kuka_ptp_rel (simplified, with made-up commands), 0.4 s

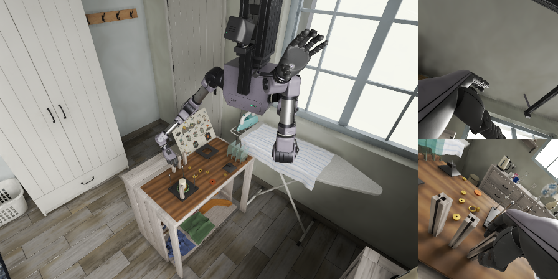R joints -8 36 62 81 -71 -115, 238 -465 102, -1 0 -100, 18 98 -1, 34, tips 15 22 125, 23 72 126, 5 71 125, -11 40 66, -27 38 59. L joints 65 18 125 150 55 -150, 512 331 1127, 86 44 25, 36 -18 -91, 96, tips 15 12 123, 26 -105 124, 5 -106 125, -16 -106 122, -40 -102 103. Torso joints 760. Base. Camera 1167 475 1322, -66 -44 -61, -55 84 0

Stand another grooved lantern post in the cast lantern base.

R: GRIP(19.7)
R: SET_thumb({thumb_x 0.0, thumb_y 8.7, thumb_z 0.0})
R: SET_index({index_x -0.8, index_y -8.7, index_z 0.1})
R: SET_middle({middle_x 0.0, middle_y -6.6, middle_z 0.0})
